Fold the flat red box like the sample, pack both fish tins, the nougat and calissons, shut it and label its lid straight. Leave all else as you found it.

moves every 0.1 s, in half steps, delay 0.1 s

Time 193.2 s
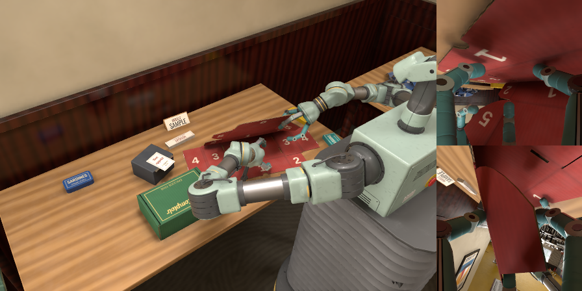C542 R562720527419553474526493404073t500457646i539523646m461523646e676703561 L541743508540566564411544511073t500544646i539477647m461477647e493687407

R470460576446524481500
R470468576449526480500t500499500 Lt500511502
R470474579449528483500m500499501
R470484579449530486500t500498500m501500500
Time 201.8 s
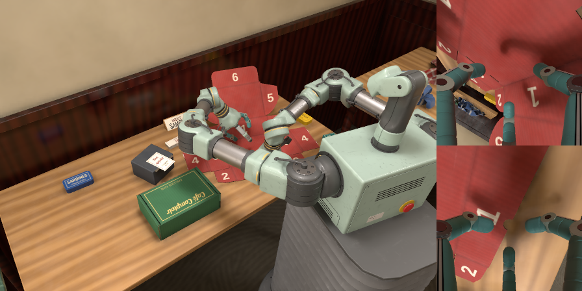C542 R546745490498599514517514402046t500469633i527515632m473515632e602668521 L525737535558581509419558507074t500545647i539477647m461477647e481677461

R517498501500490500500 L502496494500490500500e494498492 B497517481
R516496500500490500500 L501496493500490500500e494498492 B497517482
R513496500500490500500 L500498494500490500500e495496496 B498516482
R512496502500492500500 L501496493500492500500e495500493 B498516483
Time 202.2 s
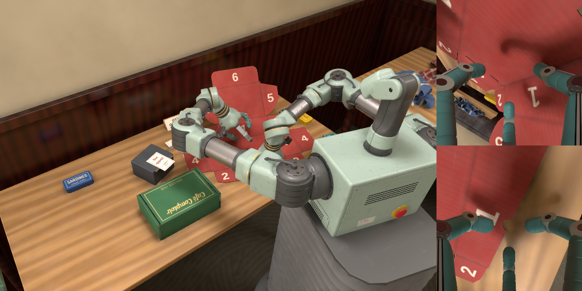C542 R546745490498599514517514402046t500469633i527515632m473515632e604667519 L525737535558581509419558507074t500545647i539477647m461477647e476677462

R513498503500492500500 L501498496500492500500 B497515483
R514498502500492500500 L500496494500492500500 B497514484
R514498499500492500500 L501496493502492501500 B498513485
R513498500500494500500 L502496494500494500500 B498513486
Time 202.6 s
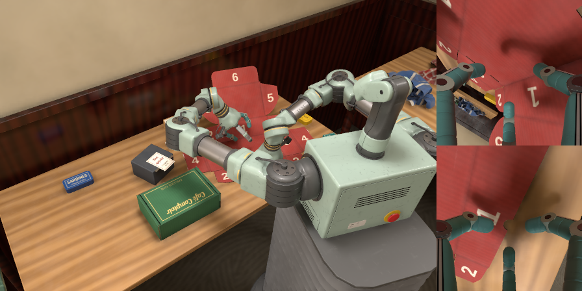C542 R546745490498599514517514402046t500469633i527515632m473515632e605667517 L525737535558581509419558507074t500545647i539477647m461477647e471676463

R512498502500494500500 L501498496500494500500 B498512487
R510498501500494500500 L501498496500494500500 B498511488
R508496499 L501498496500494500500 B498510489
R508496499499494502500 L502496494500494500500 B498510489
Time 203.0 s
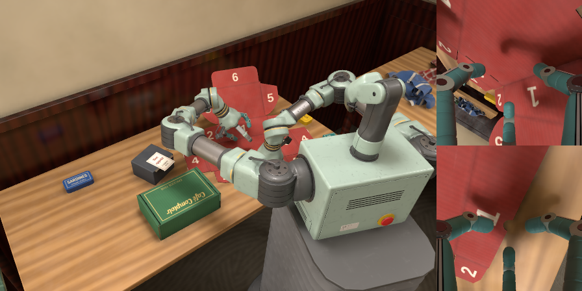C542 R546745491498599513517514402046t500469633i527515632m473515632e606666515 L525737535558581509419558507074t500545647i539477647m461477647e468677464

R508496499 B499509491
R508498499500496500500 L501496496500496500500 B499507492
R506498500500496500500 B499505494
R507498501 B499504495
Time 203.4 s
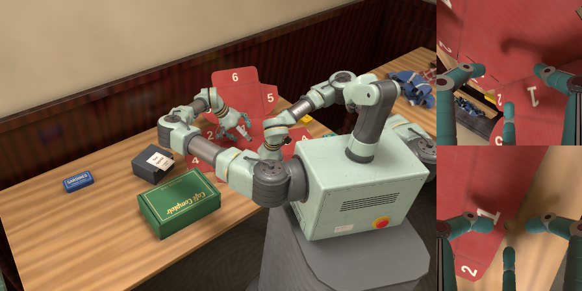C542 R546745491498599513517513402046t500469633i527515632m473515632e607666514 L525737535559580509419558507074t500545647i539477647m461477647e465677465

L504496495502498501500 B499504496
R504498498
B500501498
L501498498
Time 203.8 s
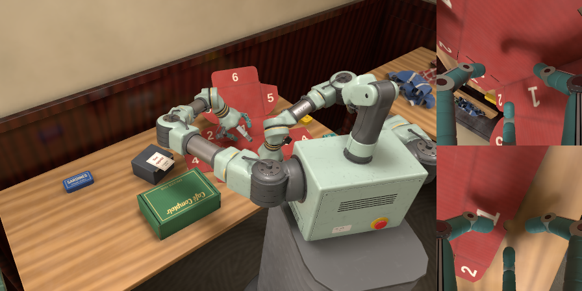C542 R546745491498599513517513402046t500469633i527515632m473515632e607666513 L525737535558581509419558507074t500545647i539477647m461477647e464676466

hold
hold
hold
hold
R500502497 L495510496502498501500
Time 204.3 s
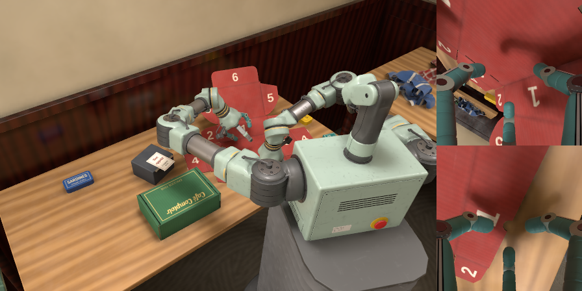C542 R546745491498599513517513402046t500469633i527515632m473515632e607666513 L526737535558581509419558507074t500545647i539477647m461477647e464677466

R498508496 L490524497
R497514495 L490532497502498501500
R497514495 L494530498
R497514495 L500524497
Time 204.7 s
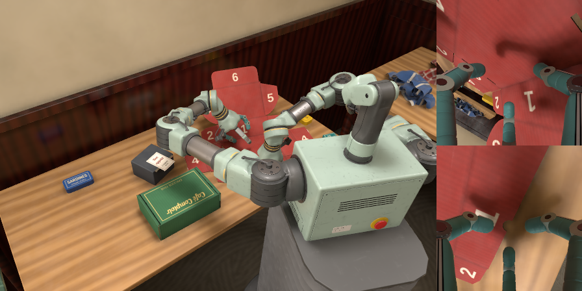C542 R545747490498599513517513402046t500469633i527515632m473515632e607667513 L524741535558581510418557507074t500545647i539477647m461477647e463678465

R497514495502500501500 L503524497
R498518499 L505522497500500500500t500505501
R499520502 L508520496t500508502
R499514510 Lt500511502
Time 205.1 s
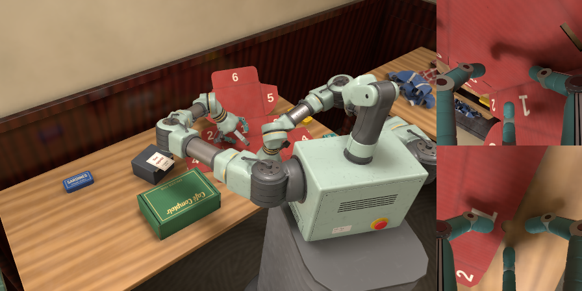C542 R545749489498599514517514402046t500469633i527515632m473515632e605669512 L523743535557581512418556507069t500538645i539477647m461477647e463679465

R497506516 Lt500513503
R496500520 Lt500515503
R496500520 Lt500516503
R497498516 Lt500517503
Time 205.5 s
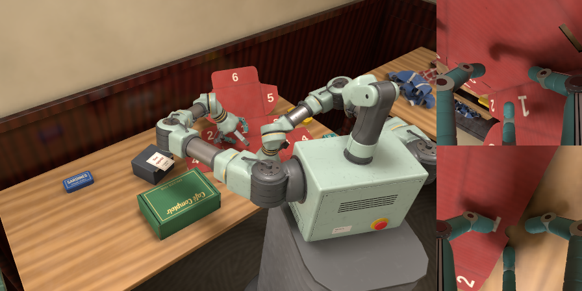C542 R544751492497599514517514402046t500469633i527515632m473515632e606671512 L523743535556582512417556507069t500537645i539477647m461477647e463679465

Rm500498500 Lt500519503
Lt500519503
Lt500520503
Rm500495500 Lt500521503
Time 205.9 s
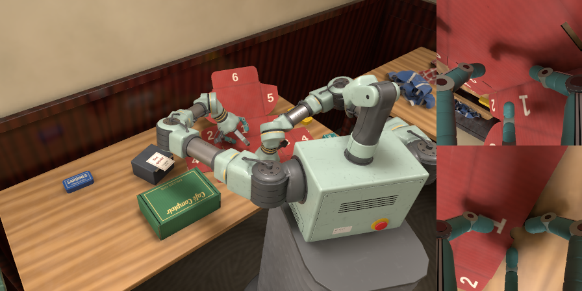C542 R543751493497599513517514402047t500469632i527515632m474520633e606671513 L523742535556582512417556507070t500539645i539477647m461477647e463679465

Rm500494500 Lt500522502
R500500506m500493500 Lt500523502
R499500510 Lt500523502
R499500510500500503500m500492499 Lt500524502
R501498511497500510500 Lt500524501
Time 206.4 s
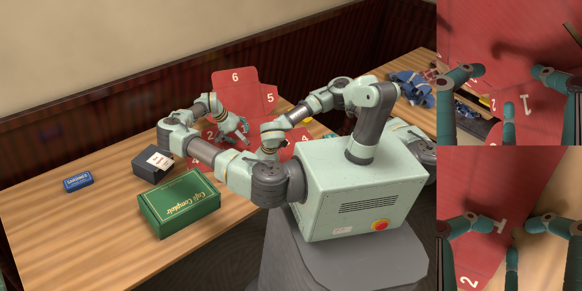C542 R543751493497599513518514402047t500469632i527515632m474520633e606671513 L523742535556582512417556507071t500541646i539477647m461477647e464679465

R502496510496502517500m500491499 Lt500524501
R502492510494502523500m500490499
R499492510495496522500m500489499
R498492512500484516500
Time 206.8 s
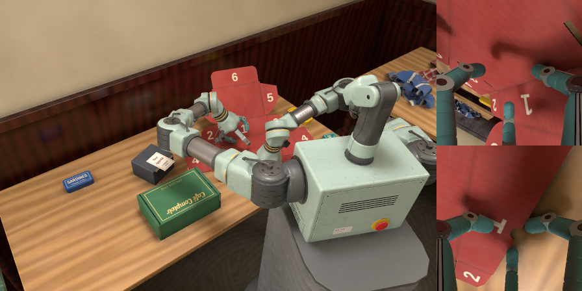C542 R543751494488599510517512402047t500469632i527516632m475520633e611673514 L524742535556582512417556507072t500542646i539477647m461477647e464679466

R498494512504476508500m499489498
R497494510505472504500m499488498
R498492509504474501500m499488498
R498488506504474501500m499487497
